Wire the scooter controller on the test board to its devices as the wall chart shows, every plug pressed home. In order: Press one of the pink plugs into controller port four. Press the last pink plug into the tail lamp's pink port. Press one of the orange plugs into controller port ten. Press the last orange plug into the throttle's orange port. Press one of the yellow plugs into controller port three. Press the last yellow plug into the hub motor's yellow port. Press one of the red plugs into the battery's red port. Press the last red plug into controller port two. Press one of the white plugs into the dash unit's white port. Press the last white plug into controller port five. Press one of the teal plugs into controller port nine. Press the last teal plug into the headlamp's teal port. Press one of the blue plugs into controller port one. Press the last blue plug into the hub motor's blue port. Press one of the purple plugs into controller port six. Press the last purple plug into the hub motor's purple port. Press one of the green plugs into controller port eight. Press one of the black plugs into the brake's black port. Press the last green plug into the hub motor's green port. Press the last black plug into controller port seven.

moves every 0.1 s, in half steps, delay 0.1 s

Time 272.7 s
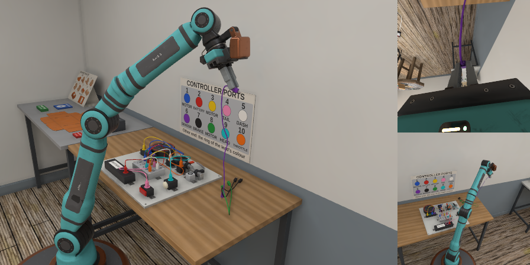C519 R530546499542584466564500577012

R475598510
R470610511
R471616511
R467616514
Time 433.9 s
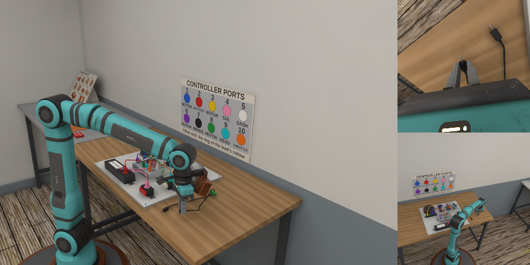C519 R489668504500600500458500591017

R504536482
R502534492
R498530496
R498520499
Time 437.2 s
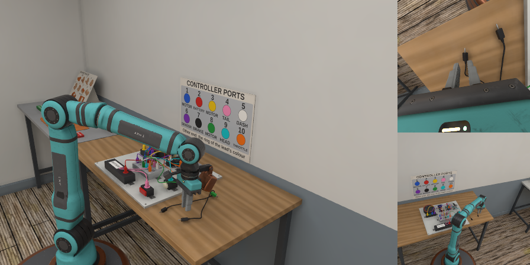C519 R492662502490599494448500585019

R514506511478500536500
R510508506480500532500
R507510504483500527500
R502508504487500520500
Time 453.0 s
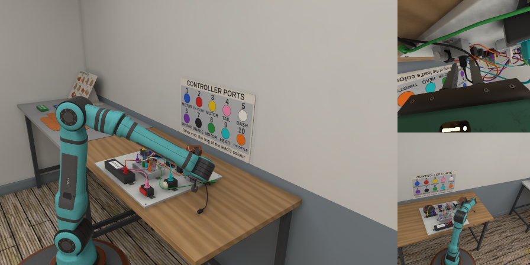C519 R494660580478545586403500475023

R520398429481532495500
R526378438470550495500
R535372456460568498500
R547398478451582502500
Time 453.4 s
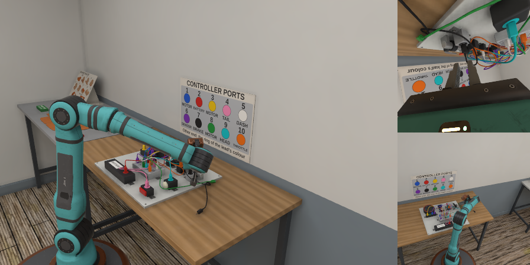C519 R497646570493554584400499492019

R560446494448590508500
R567508506449590511500
R569564511454586515500
R561598514461576514500
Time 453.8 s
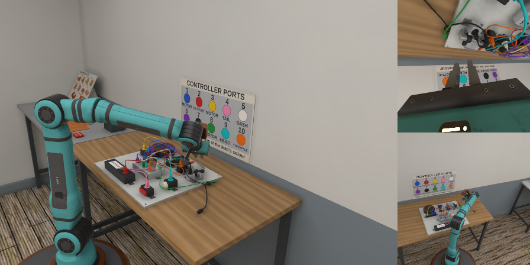C519 R505638568519573566405498530019

R551608517469560514500
R538598518478542510500
R527582518486526505500
R518562517
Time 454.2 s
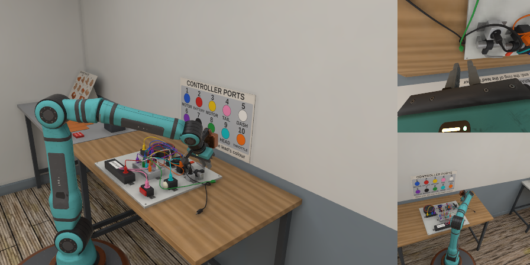C519 R514654571531586541422499562019

R511546514497506500500
R506532510
R504520507
R501510504
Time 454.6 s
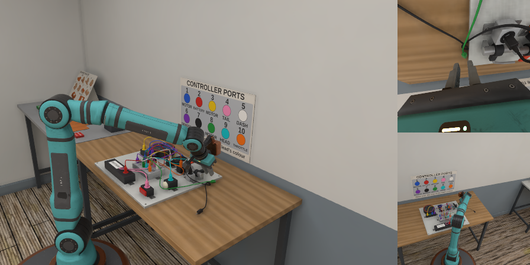C519 R516661573533587538424500566019

hold
hold
hold
hold
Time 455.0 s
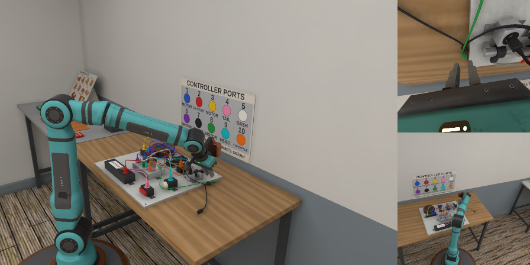C519 R517663573533587538424500566019

R498506501506500495506
R500516506514502488500
R503530513520502483500
R509538519521504482500
R513540521515502484500
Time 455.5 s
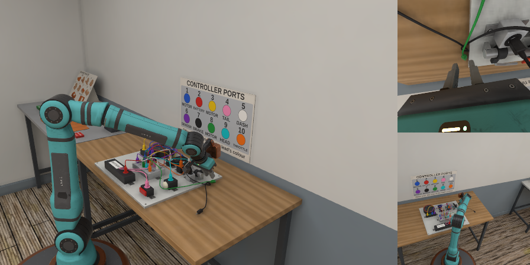C519 R517665574536583542425500566025

R516538521509502489500
R512530516
R509520513
hold
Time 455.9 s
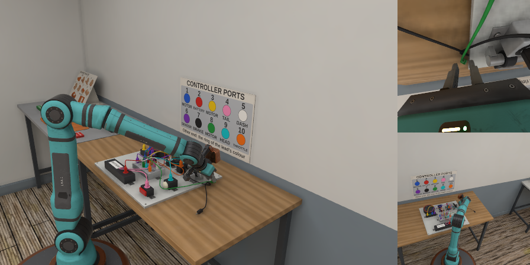C519 R520672578542577547426500567025

hold
hold
hold
R497498500500500500475
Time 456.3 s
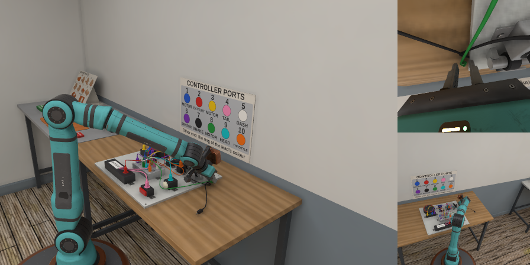C519 R520673578543577547426500567025

hold
hold
hold
hold
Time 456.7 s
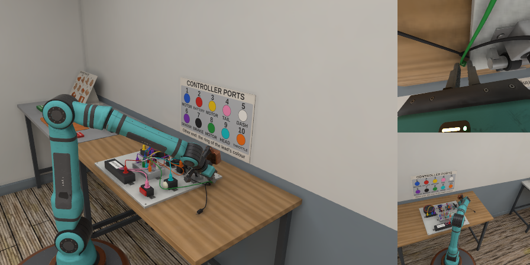C519 R520673578542577547426500567017

hold
R497498500500500500510
R497498500500500500504
hold
hold
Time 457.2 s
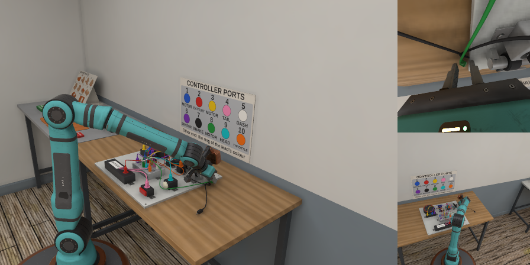C519 R520673578542577547426500567021

hold
hold
R500496503
R503496506
hold
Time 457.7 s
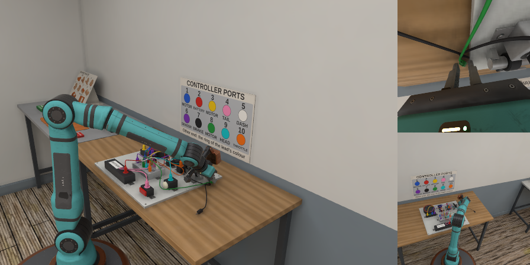C519 R520673578542577547426500567021

hold
hold
R500496500
hold
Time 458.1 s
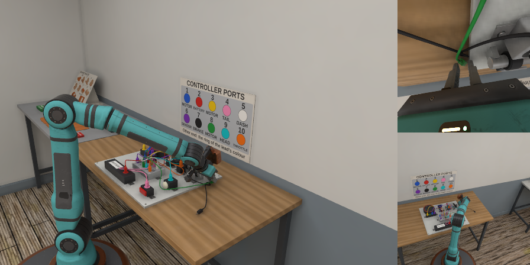C519 R521673579542577547426500567021

hold
hold
hold
R497498500
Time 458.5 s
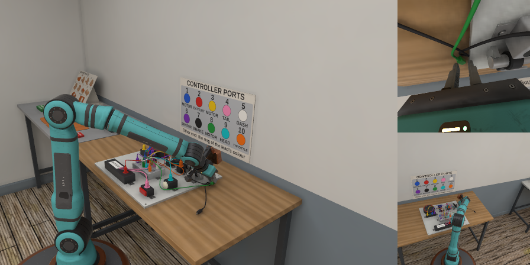C519 R521673579542577547426500567021

R497498500500500500479
hold
hold
hold
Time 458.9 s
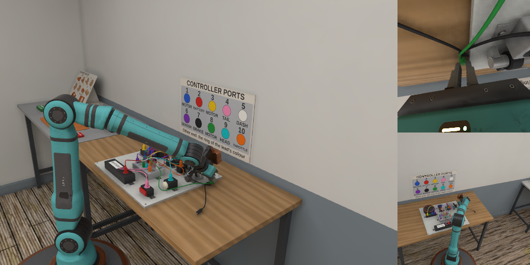C519 R521673579542577547426500567012

hold
hold
R503496495
R509496489
R514498485
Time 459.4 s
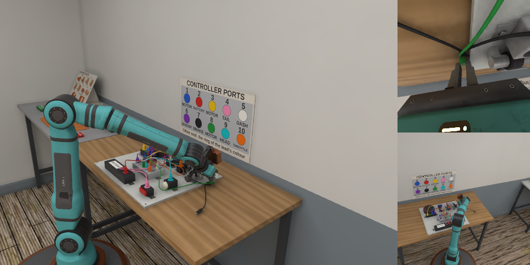C519 R522673578542577547426500567012

R513500488
R509500492
hold
R500498497
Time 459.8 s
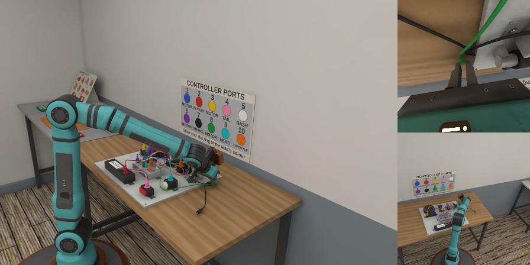C519 R523673577542578547426500567012

hold
hold
R497498500501500499510
R497498500501500499507
hold
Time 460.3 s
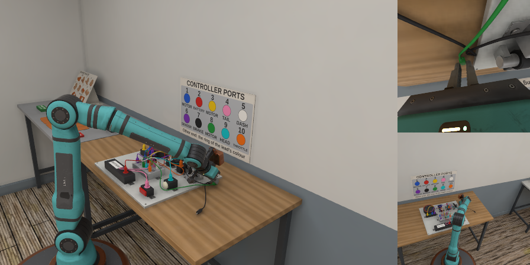C519 R524673577542577547426500567019

R497496500500500500500
hold
hold
hold
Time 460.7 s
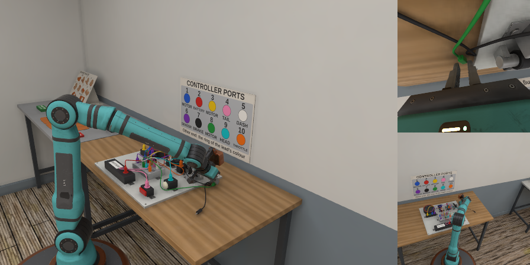C519 R524673577542577547426500567019

hold
R497500500501492499500
R494504500501482499500
R492506497503470497500
R489508493503464497500
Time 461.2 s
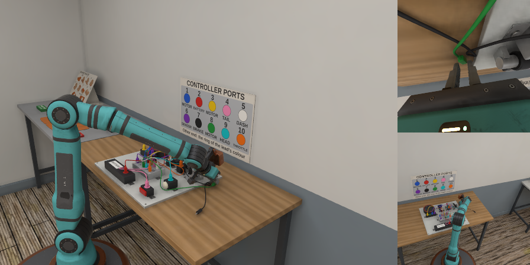C519 R523674577540577550422500563019

R491508492503466498500
R491506491502474499500
hold
hold
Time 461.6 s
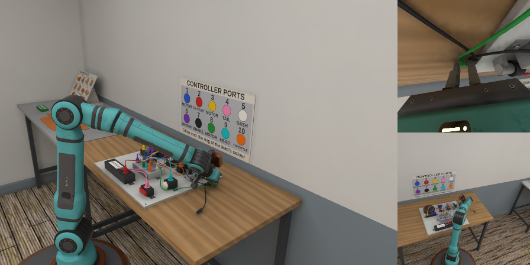C519 R522675576532576557413500549019

R495498498
hold
hold
R497498499
